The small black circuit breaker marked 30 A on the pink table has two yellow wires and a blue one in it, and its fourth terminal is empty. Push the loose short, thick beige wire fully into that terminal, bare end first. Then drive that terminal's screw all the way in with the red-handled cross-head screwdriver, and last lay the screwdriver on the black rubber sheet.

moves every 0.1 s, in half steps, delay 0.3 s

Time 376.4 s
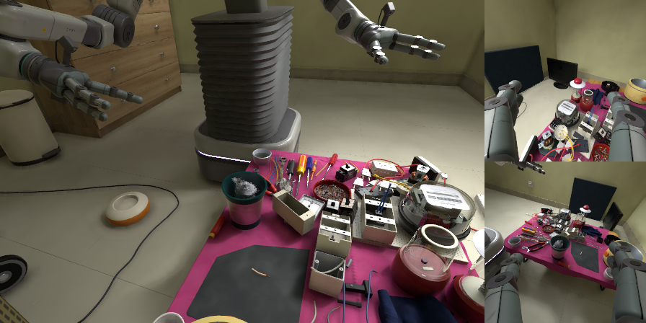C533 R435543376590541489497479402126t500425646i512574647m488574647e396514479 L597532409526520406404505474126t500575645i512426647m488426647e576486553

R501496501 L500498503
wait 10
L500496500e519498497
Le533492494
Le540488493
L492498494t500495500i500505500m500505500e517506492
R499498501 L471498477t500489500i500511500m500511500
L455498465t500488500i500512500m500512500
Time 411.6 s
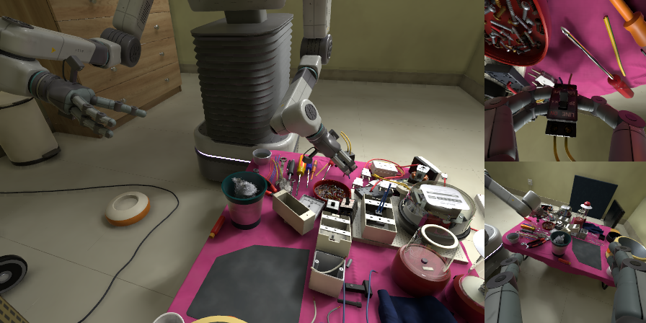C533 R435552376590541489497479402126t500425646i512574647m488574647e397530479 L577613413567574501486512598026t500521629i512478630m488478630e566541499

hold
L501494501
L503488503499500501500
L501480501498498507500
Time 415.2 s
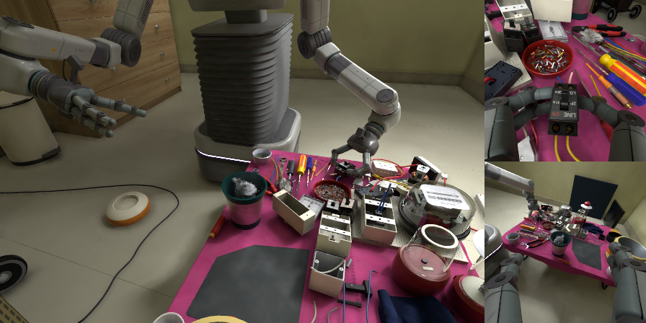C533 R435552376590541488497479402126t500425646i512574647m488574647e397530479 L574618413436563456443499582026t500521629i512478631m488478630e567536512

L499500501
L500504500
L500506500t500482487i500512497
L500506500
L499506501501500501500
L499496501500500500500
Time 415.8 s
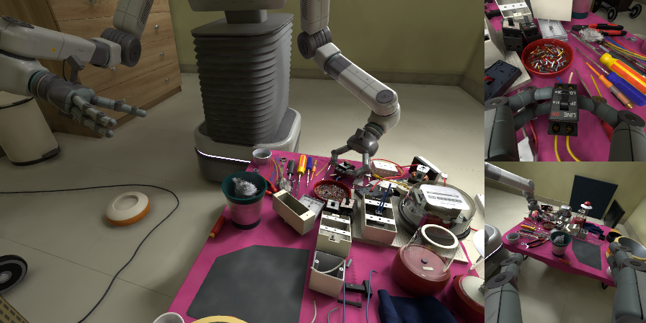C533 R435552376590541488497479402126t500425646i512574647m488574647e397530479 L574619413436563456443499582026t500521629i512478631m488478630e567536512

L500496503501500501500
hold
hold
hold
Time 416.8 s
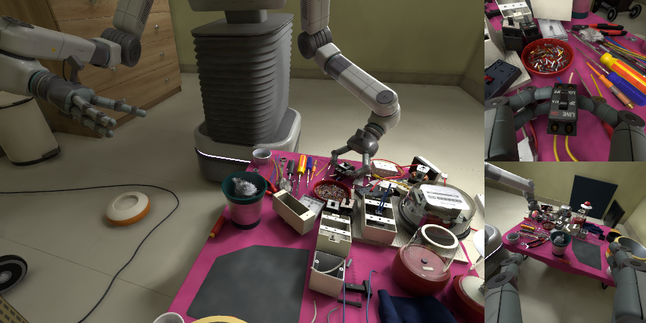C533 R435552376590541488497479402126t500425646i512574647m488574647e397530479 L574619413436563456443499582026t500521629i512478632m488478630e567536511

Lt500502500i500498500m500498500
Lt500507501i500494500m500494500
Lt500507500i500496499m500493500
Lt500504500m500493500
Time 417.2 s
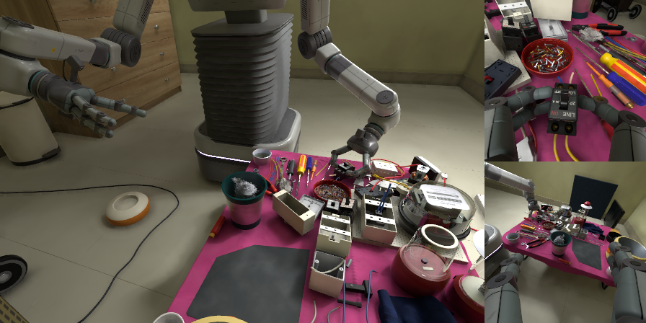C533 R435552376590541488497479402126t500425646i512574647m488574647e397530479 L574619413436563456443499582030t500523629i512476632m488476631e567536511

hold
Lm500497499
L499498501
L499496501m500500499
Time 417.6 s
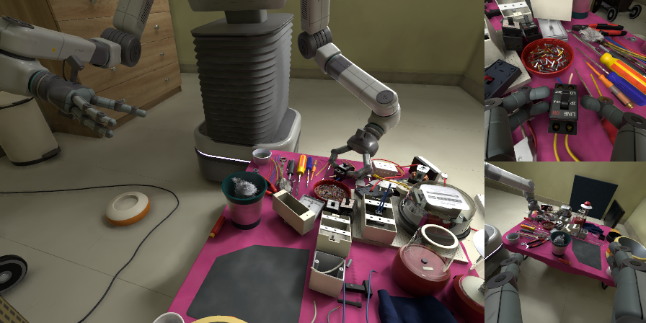C533 R435552376590541488497479402126t500425646i512574647m488574647e397530479 L574619413436563456443499582042t500530629i512472631m488470631e567536511

L499488501m500502500
L500474500m500503500
L501458501m500504501
L501448504503498497500
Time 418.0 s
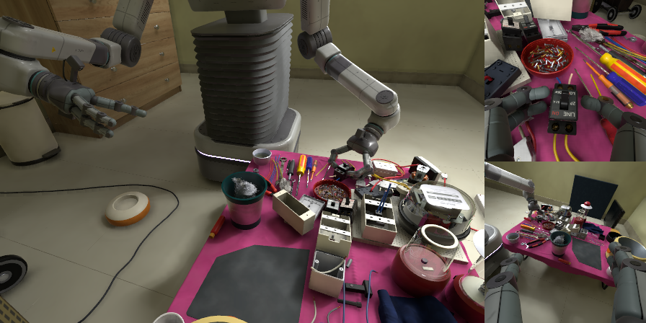C533 R435552376590541488497479402126t500425646i512574647m488574647e397530479 L574619413436563456443499582043t500530629i512471631m488467630e567536512

L499450511509494492500
L499462517513492488500
L499474523519488482500
L499482528524486478500t500497500i500504499m500503500
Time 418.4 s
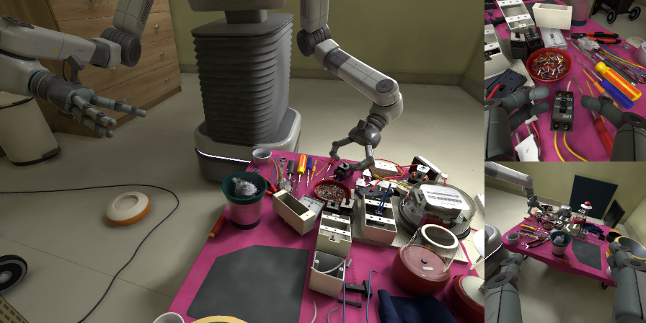C533 R435552376590541488497479402126t500425646i512574647m488574647e397530479 L574611414438565457442498581041t500530629i512471631m488471631e567534515

L499486531525486477500t500495500i500506499m500505500e493478534
L500488530525484474500m500505500e499478531
L502494528525484474500t500497500i500504500m500504500e500482524
L499498528524484476500t500498500m500503500e505486517
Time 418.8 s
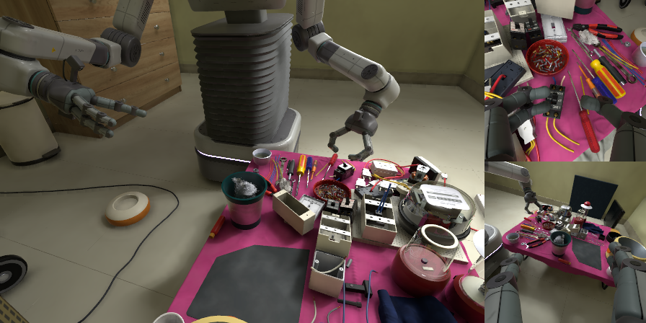C533 R435552376590541488497479402126t500425646i512574647m488574647e397530479 L574606419451579462435495575038t500528629i512473631m488473631e563531522

L499506531527486476500t500502500i500500501m500501500e500494508
L499512531527484476500t500498499i500503499m500504499e504498502
L499516528527484476500t500498500i500501500m500501500e506500497
L500518530525486477500t500497499i500503499m500503499e496508490
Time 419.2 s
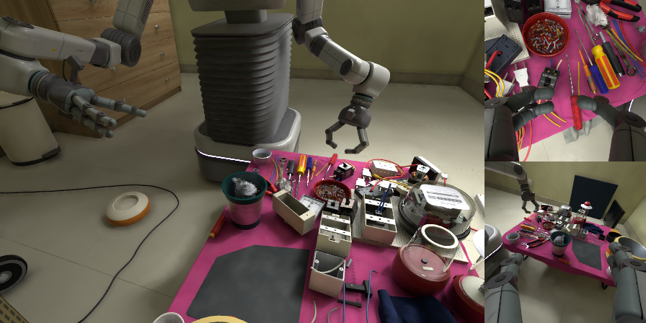C533 R435552376590541488497479402126t500425646i512574647m488574647e397530479 L575606425470592473426495567029t500524630i512478630m488478631e563526528

L499520528525486477500t500499500i500499500m500499500e487514485
L499518525521486478500e498512486
L499510517516490482500e512508489
L501506513512494489500e516506491
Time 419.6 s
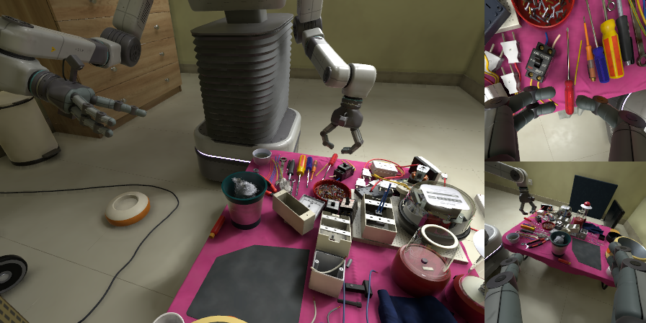C533 R435552376590541488497479402126t500425646i512574647m488574647e397530479 L575610432489599489418497557026t500523629i512480630m488480630e563526529

Le510504491
hold
hold
hold
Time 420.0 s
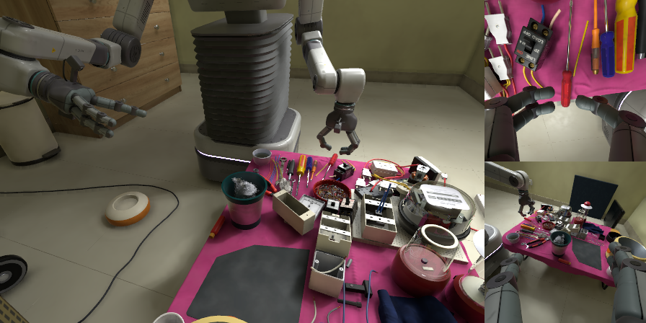C533 R435552376590541488497479402126t500425646i512574647m488574647e397530479 L575613436500600500414500551027t500523629i512478630m488479630e564527527

hold
hold
L500506500t500498500i500502500m500502500
L499516501
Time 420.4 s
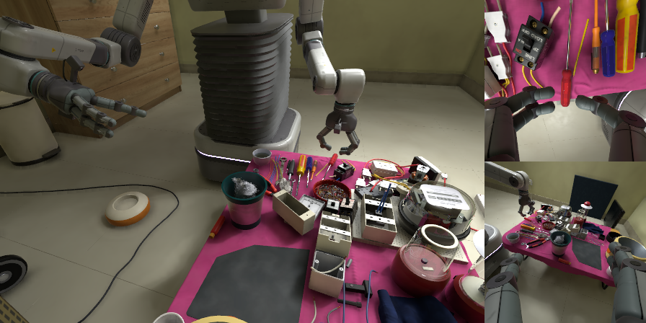C533 R435552376590541488497479402126t500425646i512574647m488574647e397530479 L575613436500600500414500551027t500523629i512478630m488479630e564527527

L499528501
L497534503t500498499i500502499m500502499
L499532501t500500501i500500501m500500501
L499522501t500500501
L499510501i500500501m500499501
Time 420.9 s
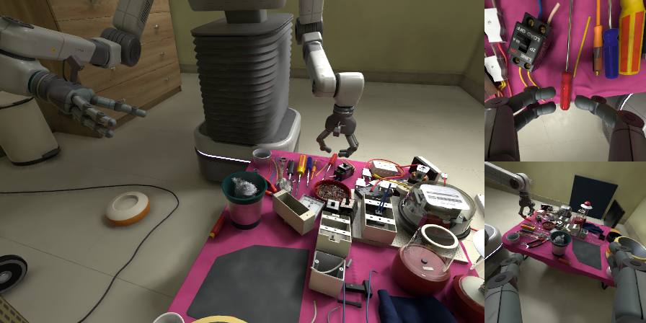C533 R435552376590541488497479402126t500425646i512574647m488574647e397530479 L575616436500600500414500551024t500521629i512480630m488480630e564528526

hold
hold
hold
L501500501
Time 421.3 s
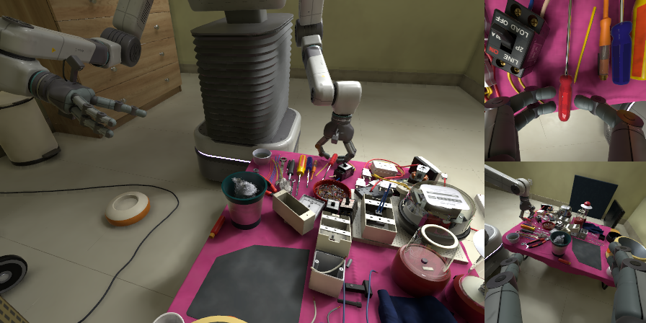C533 R435552376590541488497479402126t500425646i512574647m488574647e397530479 L575622436500600500414500551023t500521630i512480631m488480631e563529525

L501504501
L500506500
L500504500
L500504500
hold
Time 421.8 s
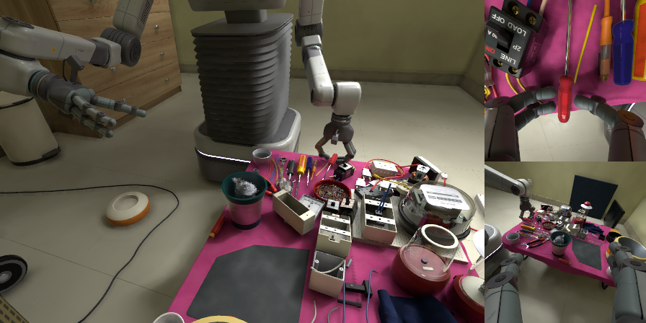C533 R435552376590541488497479402126t500425646i512574647m488574647e397530479 L575623436500600500414500551023t500521630i512480631m488480631e563529524

L500502500
L500502500
L500504500
hold
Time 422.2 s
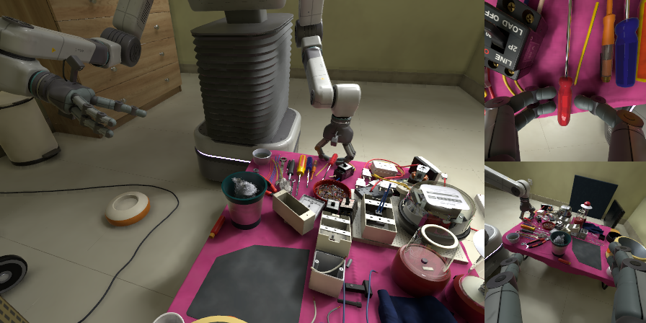C533 R435552376590541488497479402126t500425646i512574647m488574647e397530479 L575624436500600500414500551023t500521630i512480631m488480631e563529524

L500498500
hold
Lt500501500
L500498503
hold
Li500499500
Lt500495500i500505500m500505500
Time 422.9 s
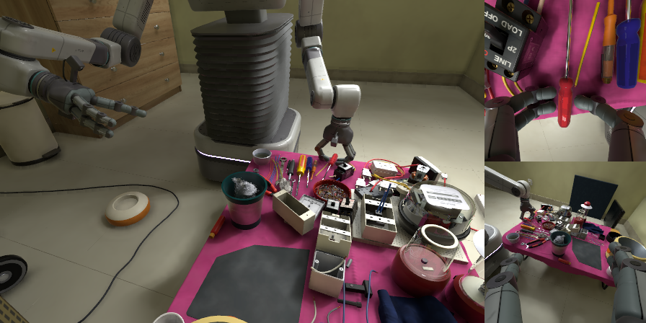C533 R435552376590541488497479402126t500425646i512574647m488574647e397530479 L575624436500600500414500551023t500521630i512480631m488480631e563529524

hold
Lt500495500i500505500m500505500
L500500500t500501500i500502500m500505500
Lt500499499i500502499m500502499
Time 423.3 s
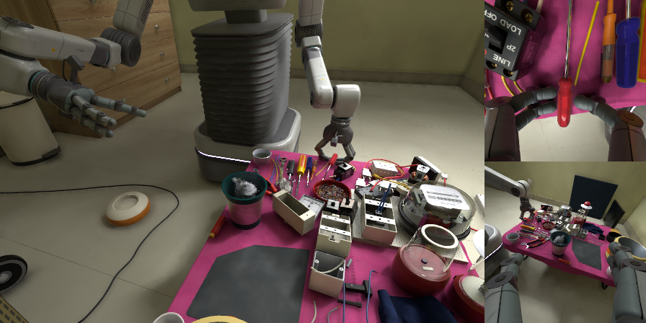C533 R435552376590541488497479402126t500425646i512574647m488574647e397530479 L575624436500600500414500551019t500519630i512482631m488482631e563529524

Lt500495496i500505497m500504497
Lt500491495i500507497m500506497
Li500506497
Lt500492496i500507497m500506497
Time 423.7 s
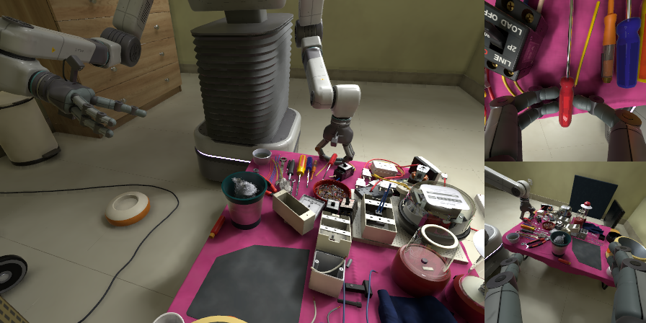C533 R435552376590541488497479402126t500425646i512574647m488574647e397530479 L575624436500600500414500551016t500518630i512485631m488485631e563529524

Lt500492496m500507497
hold
hold
L500500500
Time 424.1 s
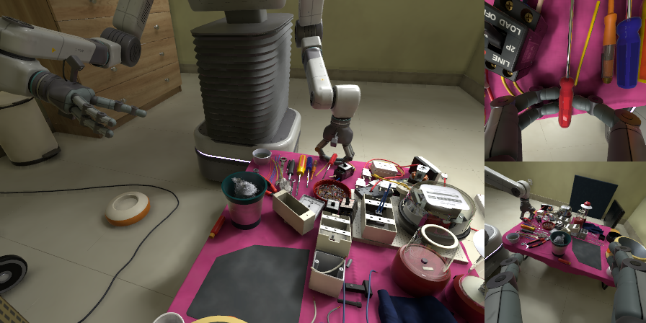C533 R435552376590541488497479402126t500425646i512574647m488574647e397530479 L575624436500600500414500551014t500517629i512486630m488486630e563529524

hold
hold
hold
hold
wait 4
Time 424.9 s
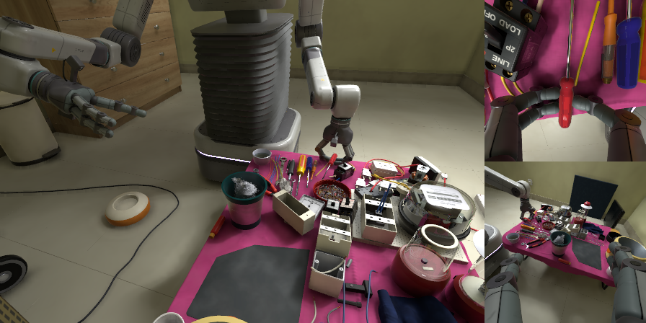C533 R435552376590541488497479402126t500425646i512574647m488574647e397530479 L575624436500600500414500551013t500517629i512486630m488486630e563529524

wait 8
Rt500505500i500495500m500495500 L501494501
Rt500510500i500490500m500490500 L500486500499502499500
Rt500511500i500489500m500489500 L497476500500506497500
Rt500510499i500489499m500489499 L494468497501512499500
Rt500508500i500489500m500489500 L492468494501522499500
Rt500506500i500489500m500489500 L486474491501530499500
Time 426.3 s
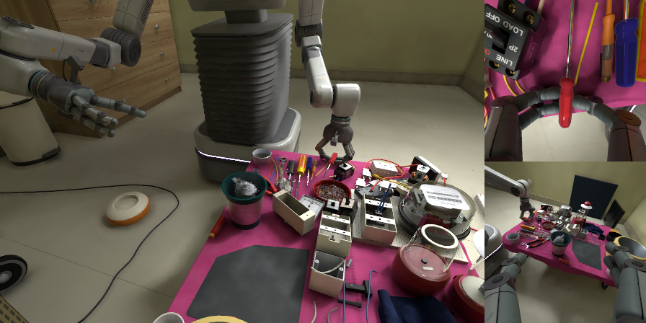C533 R435552376590541488497479402116t500433646i512566647m488566647e397530479 L575623436500600500415501552013t500517629i512486630m488486630e563529524

Rt500505500i500488500m500488500 L482478489503536497500
Rt500506500i500489498m500489498 L482478486503538497500
Rt500507500i500489493m500489493 L484480488503538497500
Rt500508500i500487487m500487487 L482480489503538497500
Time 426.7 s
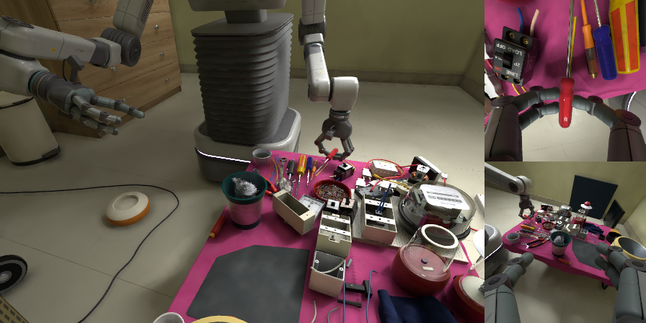C533 R435552376590541488497479402093t500442646i512552647m488552647e397530479 L572617434502600501425501566013t500517629i512486630m488486630e567528525

Rt500509498i500488486m500488486 L481480488503538494500
Rt500509495i500489491m500489491 L481478488503540494500
Rt500509491i500490496m500490496 L482480486505538493500
Rt500510488i500491499m500491499 L482480489503538492500
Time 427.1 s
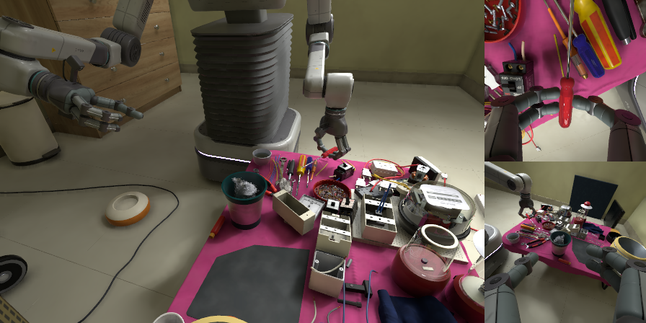C533 R435552376590541488497479402067t500451646i512535637m488535637e397530479 L569614432505600502446501584013t500517629i512486630m488486630e574528522

Rt500511488i500494499m500494499 L482480489502538493500
Rt500509493i500495500m500495500 L482480489502538493500
Rt500507497i500496500m500496500 L484482488502536490500
Rt500506499 L481482488501538489500
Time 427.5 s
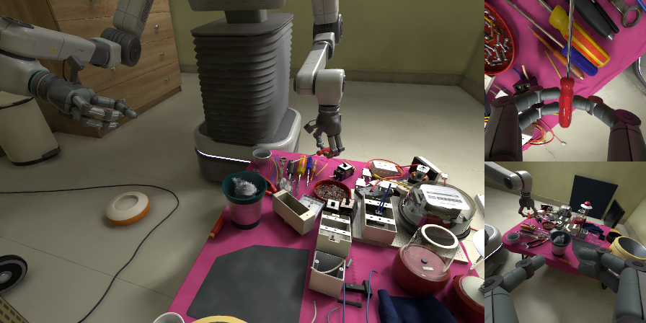C533 R435552376590541488497479402042t500464635i512524631m488524631e397530479 L565610429511599502472501596013t500517629i512486630m488486630e580528518

Rt500505500i500498500m500498500 L482482489501538489500
Rt500507500 L482484489499538487500
L482484489498536489500e530500467
Rt500501500i500499500m500499500 L482484489498536489500
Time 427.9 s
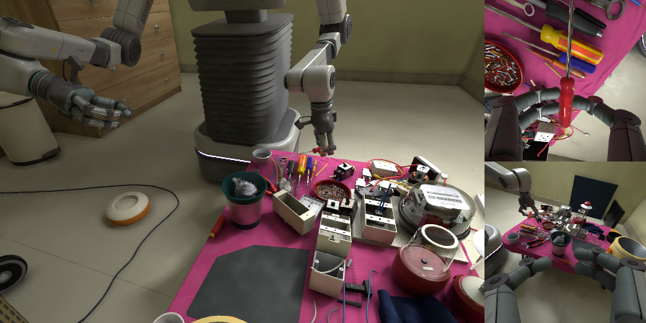C533 R435552376590541488497479402029t500474629i512519631m488519631e397530479 L561607426518598499499501600013t500517629i512486630m488486630e586528513

Rt500502498i500496498m500496498 L482482489498538489500
Rt500500499i500499500m500499500 L482482492496538487500
Rt500502500i500501500m500501500 L482482492494536487500
Rt500501501i500502501m500502501 L483482491492536488500
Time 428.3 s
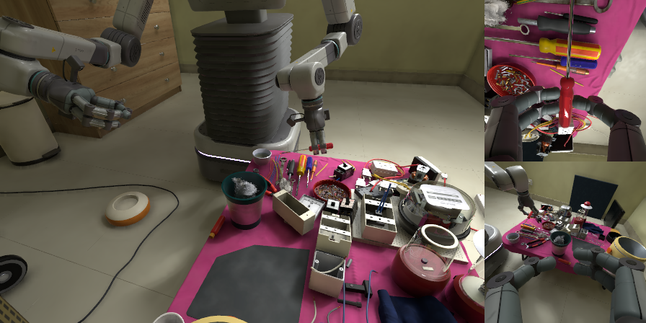C533 R435552376590541488497479402023t500478629i512518631m488518631e397530479 L558604424526596492526501597013t500517629i512486630m488486630e592527508

L483482491492536488500
L483482491492536488500
L483480491491536487500
L485482492491534487500
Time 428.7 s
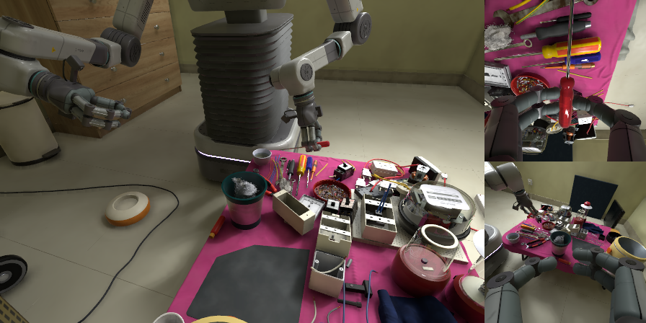C533 R435552376590541488497479402021t500480629i512518630m488518630e397530479 L554600422531593480550502587013t500517629i512486630m488486630e597526503

L483482494489536488500t500491495i500506498m500506498
L485482492488536490500
L485480492486536491500
L485480492483534491500
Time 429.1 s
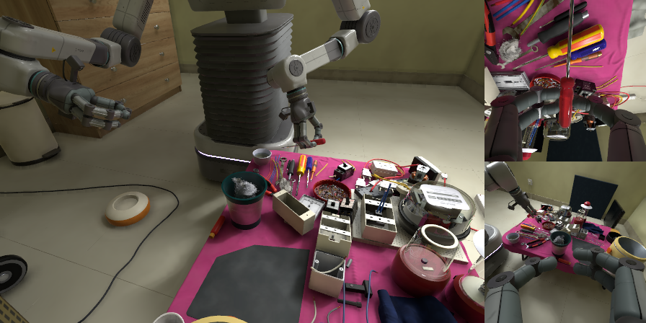C533 R435552376590541488497479402021t500480629i512518631m488518631e397530479 L551597419533588466571501571013t500517629i512486630m488486630e602524499

L485480492483534491500
L486482491486532491500
Re482488498 L490488495492522494500
Re460480501
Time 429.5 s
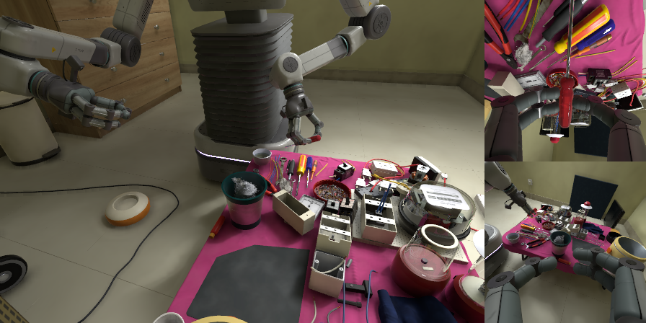C533 R435552376590541488497479402021t500480629i512518631m488518631e397530479 L547593417528582449586502551013t500517629i512486630m488486630e608521496

Re449474501 L499496501499502501500
Re453474499 L501498501
R507498505e467482503 L499494499496508498500e509494486
R516504512500502497500e491498508 L492488494489522497500
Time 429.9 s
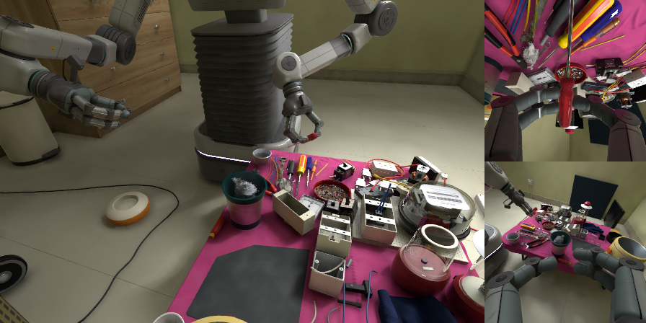C533 R435552376590541488497479402021t500480629i512518631m488518631e393528479 L546591416524578442592501539013t500517629i512486630m488486630e611518493

R533516521502506493500 L488482492483532496500
R551526532502510490500 L488482492480534496500
R570538541502512487500 L488482492480534496500
R581542548502514485500 L488482492480534496500
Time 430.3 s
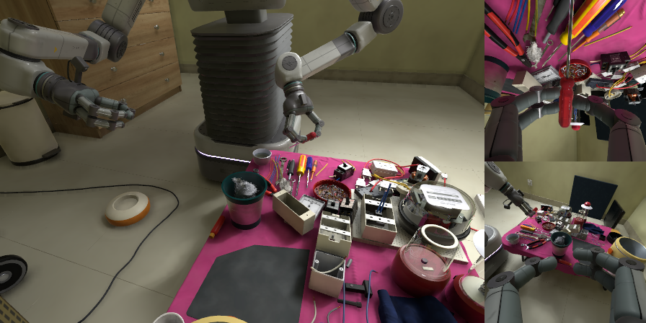C533 R437553377591540488496479402021t500480629i512518631m488518631e386525481 L544590415519574436596501529013t500517629i512486630m488486630e614516491

R590548554502514482500 L488482492480534499500
R592548557504516480500 L488484492480534499500
R591548555502516482500 L486484491479534500500
R592548554502516482500 L486484491479534503500
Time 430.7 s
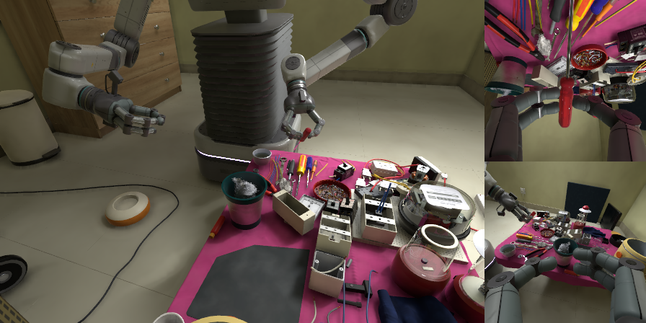C533 R452561386593532480485482403021t500480629i512518631m488518631e391533492 L541587413503564423600501505013t500517629i512486630m488486630e620510486

R588548552504516483500 L488486490480534505500
R590548554504516483500 L488486490480534505500
R591548555504514483500 L488486490480534508500
R592548554502514482500 L488486490480534508500
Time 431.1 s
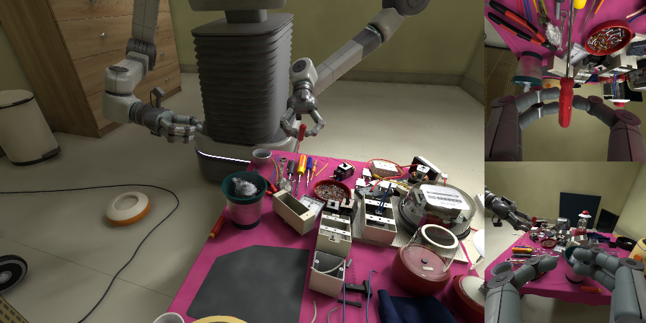C533 R471571396593520470472487405021t500480629i512518631m488518631e402541507 L538584411483552417598501481013t500517629i512486630m488486630e625503479

R590548551502516482500 L488486490478532509500
R588546549502516485500 L486486488477528510500
R585538539502512487500 L484486488475524512500
R582530525502510487500 L482486486472520514500
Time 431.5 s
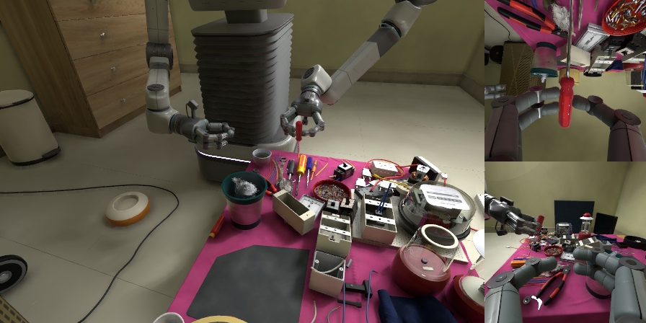C533 R491582407591509460461493408021t500480629i512518631m488518631e416545518 L535581408460539417590501457013t500517629i512486630m488486630e628497471

R578520505 L481486485472518517500
R570510488502504496500e535500468 L479486486474514519500
R566500475e522500453 L481488488477512516500
R558500471e515500451 L486492494484508512500
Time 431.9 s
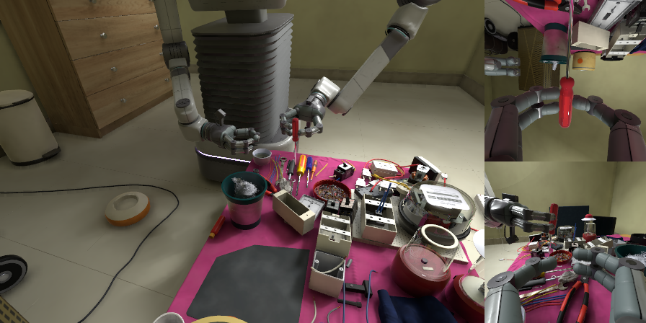C533 R508590414588501453453499412021t500480629i512518631m488518631e431545524 L531578405444519419582500443013t500517629i512486630m488486630e627498466

R552496471e514498450 L492492497490506507500
R546498477e506498454 L497494500497502503500
R532496484e502496463
R513498494
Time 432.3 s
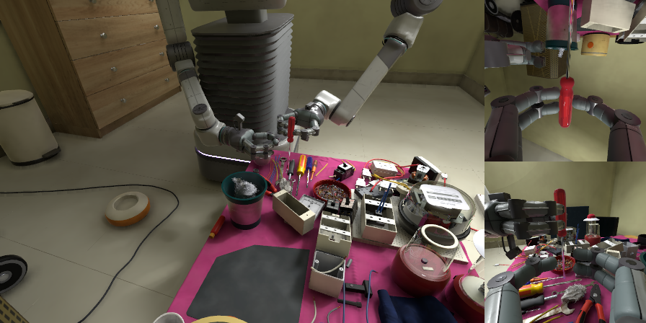C533 R522591408588500452452500412021t500480629i512518631m488518631e437545516 L528576403437501422578500437013t500517629i512486630m488486630e624504465

hold
hold
hold
hold
